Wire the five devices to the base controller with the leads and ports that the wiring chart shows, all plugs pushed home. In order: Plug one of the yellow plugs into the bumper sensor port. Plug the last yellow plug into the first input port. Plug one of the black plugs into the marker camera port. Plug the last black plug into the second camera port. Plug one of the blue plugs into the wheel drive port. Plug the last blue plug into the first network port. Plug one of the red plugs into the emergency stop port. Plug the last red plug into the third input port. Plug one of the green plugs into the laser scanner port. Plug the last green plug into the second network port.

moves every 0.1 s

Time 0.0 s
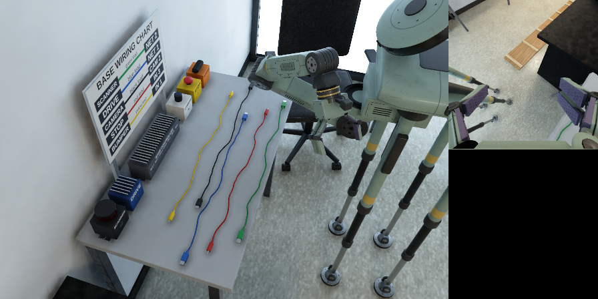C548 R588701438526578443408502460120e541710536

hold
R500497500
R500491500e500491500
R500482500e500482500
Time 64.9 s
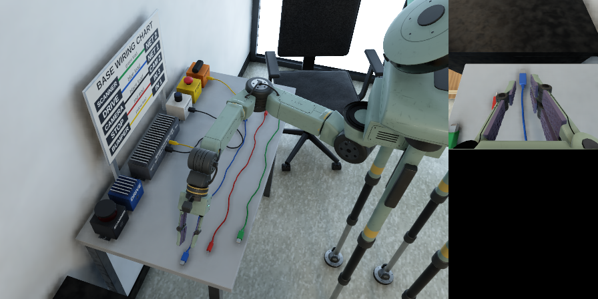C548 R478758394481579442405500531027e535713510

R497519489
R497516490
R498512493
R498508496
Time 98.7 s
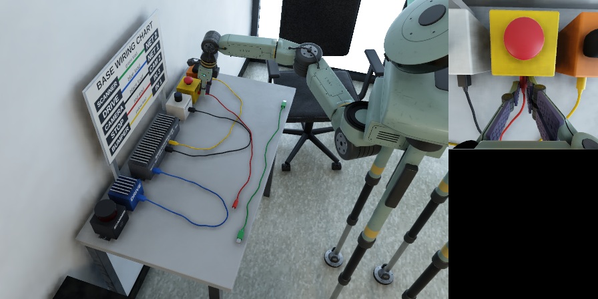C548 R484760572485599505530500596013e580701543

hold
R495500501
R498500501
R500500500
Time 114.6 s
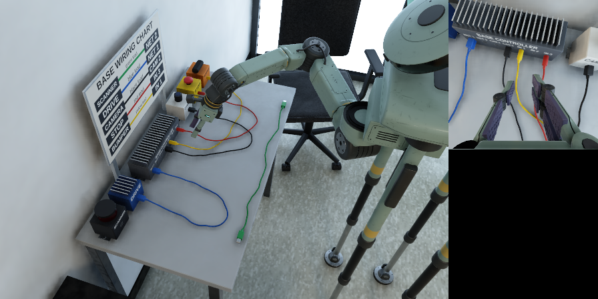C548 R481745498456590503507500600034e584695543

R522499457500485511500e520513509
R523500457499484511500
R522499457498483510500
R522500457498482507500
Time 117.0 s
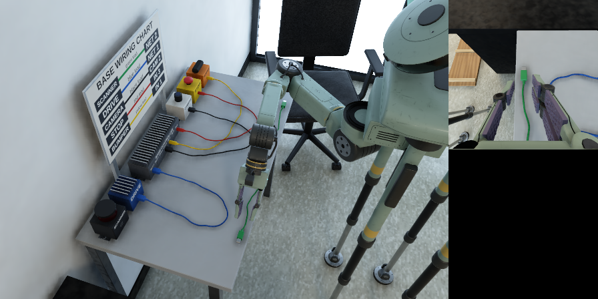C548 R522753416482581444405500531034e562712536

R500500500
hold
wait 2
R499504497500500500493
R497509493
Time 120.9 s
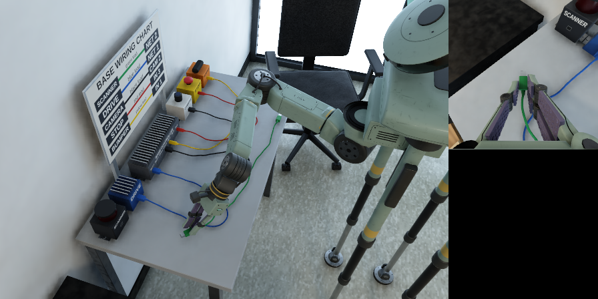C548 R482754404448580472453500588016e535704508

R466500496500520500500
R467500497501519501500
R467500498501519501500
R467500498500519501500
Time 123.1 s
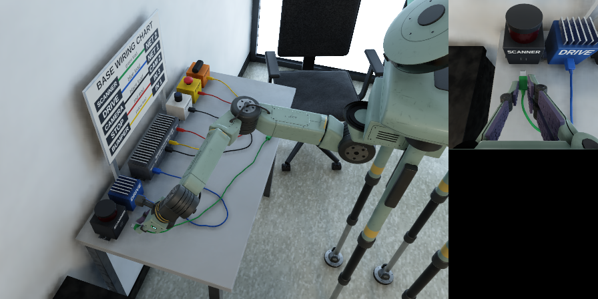C548 R443756406443580519531500595016e521704474

R485507504500501501500
R486505505
R488503505
R491501504
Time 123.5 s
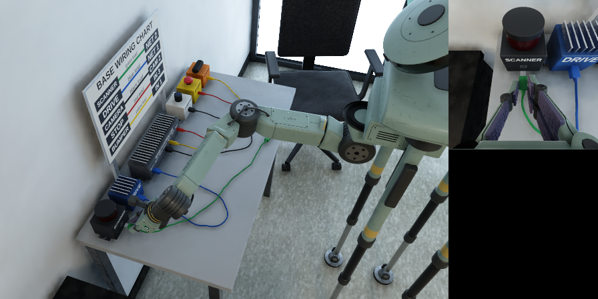C548 R437758408443580520532500595016e521706472

R493500502
R495499501
R496500501
R496500501
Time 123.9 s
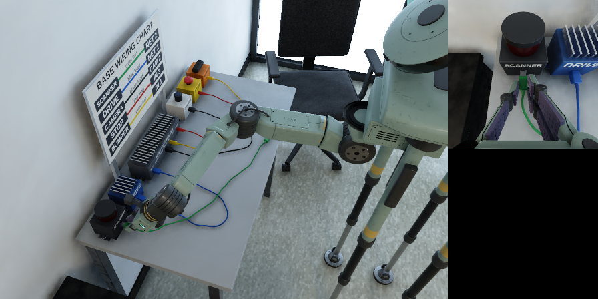C548 R435758409443580520532500595016e520706472

R497500501
R497499501
hold
hold
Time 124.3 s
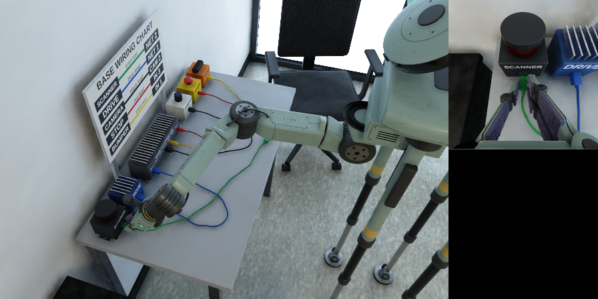C548 R434759409443580520532500595016e520707472

hold
R497499501
R494499502
R492499502
R492499502
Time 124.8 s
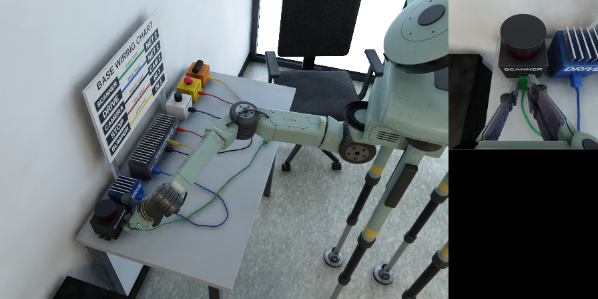C548 R433758409444580520533499595016e520707471

R491500503
R490500504
R490500504
hold
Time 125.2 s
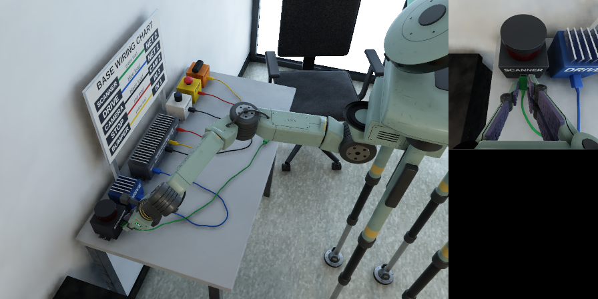C548 R432758409445581519532499595016e520707470

R493500503
R496500502
R497500501
R498500501
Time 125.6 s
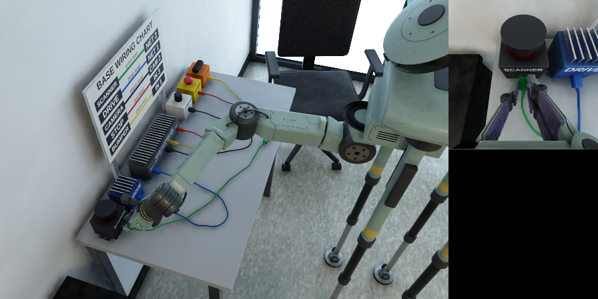C548 R433758409444580520532500595016e520707471

hold
hold
hold
R498500502501500503500
R498501502501499504500
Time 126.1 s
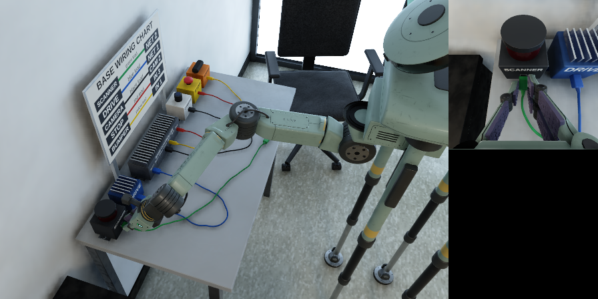C548 R433759409442579520532500595016e520707471

R496500503
R493500503
R491500504
R490500504
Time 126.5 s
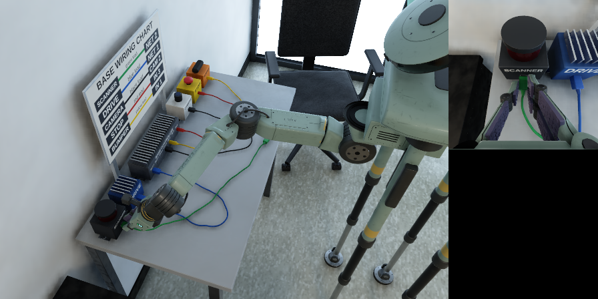C548 R432759410442579520531500595016e520707471

R491500504
hold
R497500502
R500500501
R502500500
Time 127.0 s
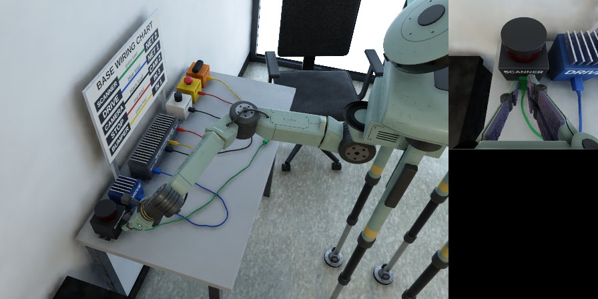C548 R432759410441578519531500595016e520707472

R502500500
hold
R502499500
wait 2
R502499500500500500510
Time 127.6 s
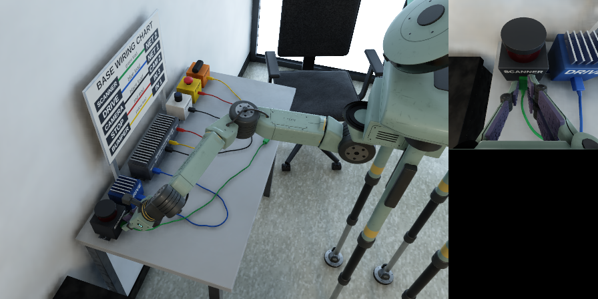C548 R432759410440578519531500595016e520707472

R501499501500500500508
hold
hold
hold
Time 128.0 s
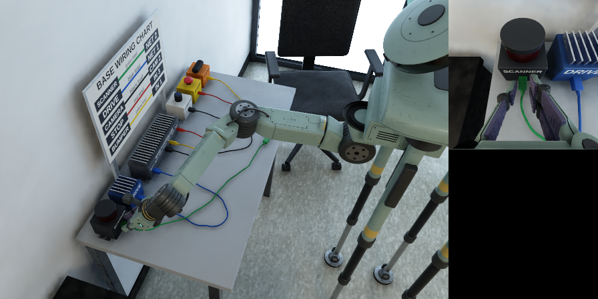C548 R432758410440578519531500595024e520707473

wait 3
R502492499
R506483498500501500510
R514476499500505499500
R523474502500510499500
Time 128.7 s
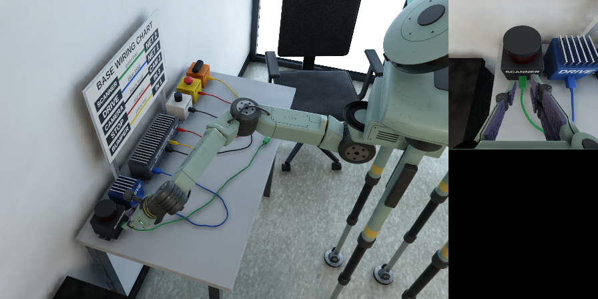C548 R435753410441578521534500594031e521704472

R534477513500516499500
R542484525500519498500
R545491535500521498500
R545496539500521499500e508489525
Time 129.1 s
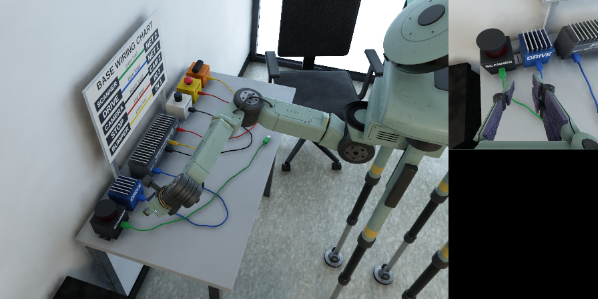C548 R451745418449579534555500583034e523698478

R544499539500521499500e511481524
R545500541501522499500e513478523
R544500540501522499500e515475521
R545501541501522499500e515480522
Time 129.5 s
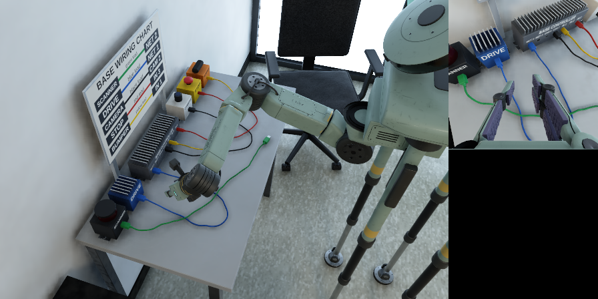C548 R469745434460579547577500564034e528690489

R545500541501522499500
R545500541501522499500
R544500540500522499500e519482523
R546500540500522499500e522479524
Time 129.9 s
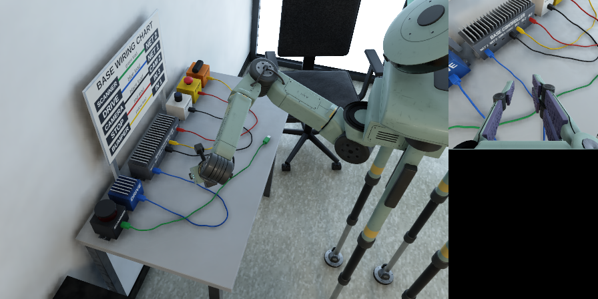C548 R487745451476578557592500539034e535684499

R545500540500522499500
R546501540500522499500
R545501540499522499500
R545500540499522499500
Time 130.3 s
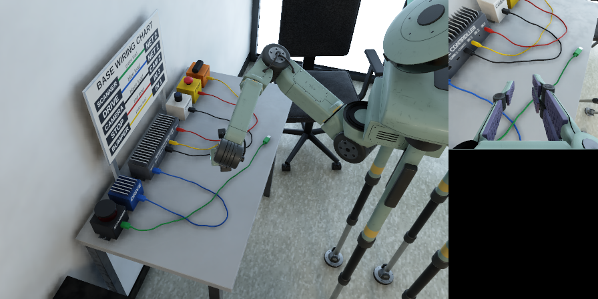C548 R505745467493579561599501510034e545680511

R545500539498522499500
R545500539497521499500
R545501539496521500500e544501537
R544503539495522500500e549501535
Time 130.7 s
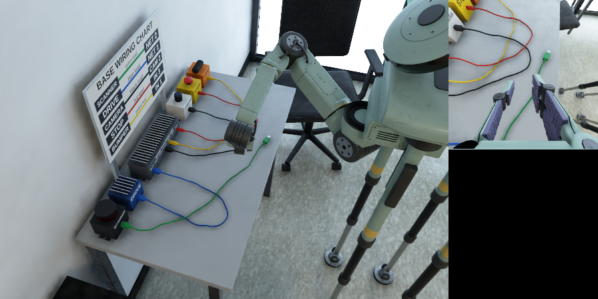C548 R524745483510581557598501481034e561678525

R539507534495521500500e550491525
R534509530495520501500e549487518
R526512524495518502500e541490512
R518514518496515502500e531487504
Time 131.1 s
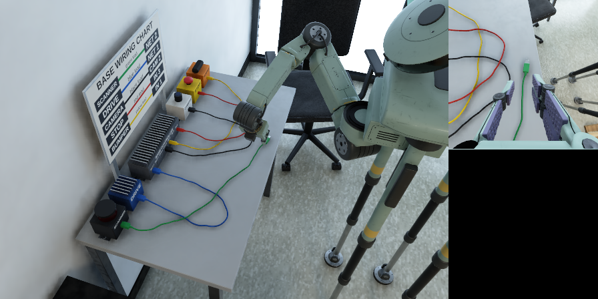C548 R538748495523586546589501455034e581675534

R510513511497509501500e518484496
R505509506499505501500e509487495
R502506502499502500500e503494497
R501504501e501498499
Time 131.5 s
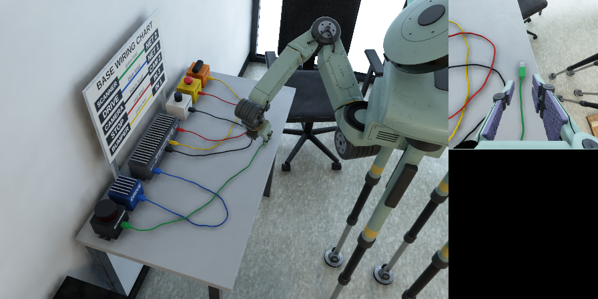C548 R541753498526587542585500447034e586670533

hold
hold
hold
R501504503500500500493
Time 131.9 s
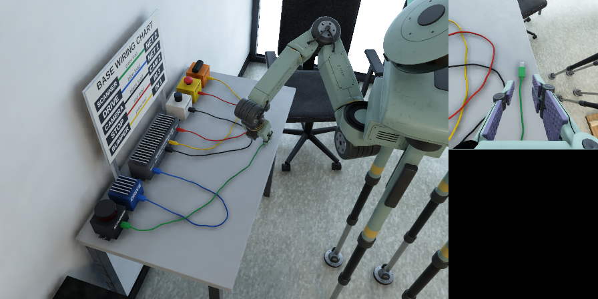C548 R541753499526587541585500447034e586670533

R503509507500501500500
R505515511
R506519513500501501500
R505520512
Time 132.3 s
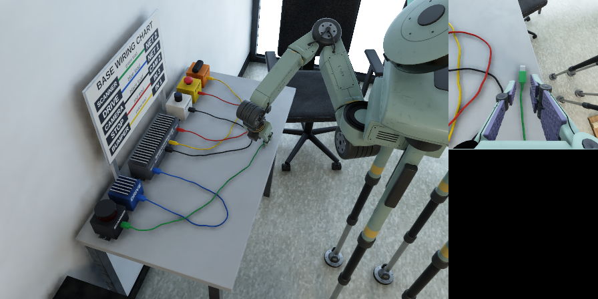C548 R543760503526587541584500445027e588672535

R505518510
R503513507500501500500
R502509504
hold
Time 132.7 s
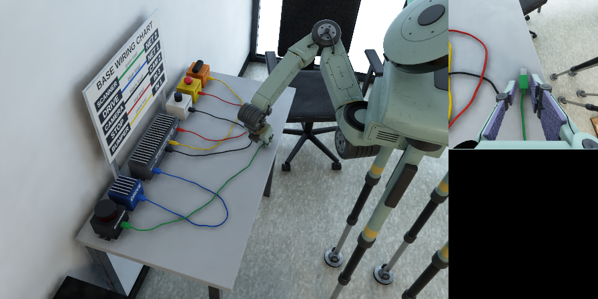C548 R544764506527587540583500444027e589675537

hold
R500502500500499500473
hold
hold
R500502501
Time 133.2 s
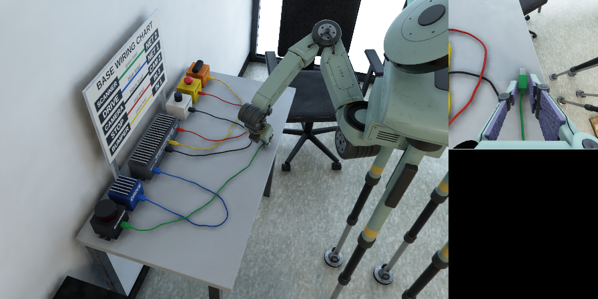C548 R544764505527588540584500445017e589675537

hold
hold
hold
hold
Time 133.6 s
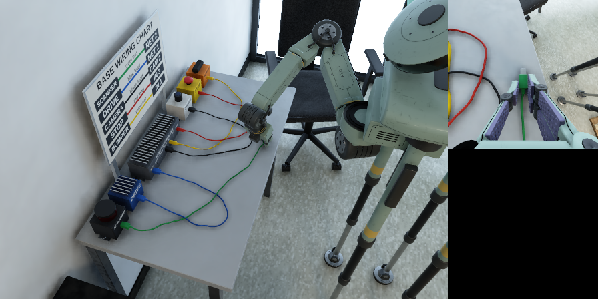C548 R544764505527588540584500445016e589675537

hold
hold
R499496501
R498491500e503503502
